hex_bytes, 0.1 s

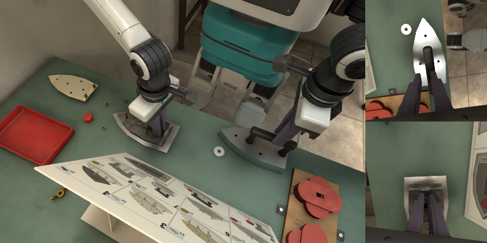R -47 542 303, 0 100 0, -57 0 -82, 10. L 255 459 241, 0 100 0, 40 0 92, 21. Base. Camera 580, 3 86 52, 100 -4 0

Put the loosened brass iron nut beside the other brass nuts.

8027FA7F37F97FD566F39800800800800800800D6B800800800
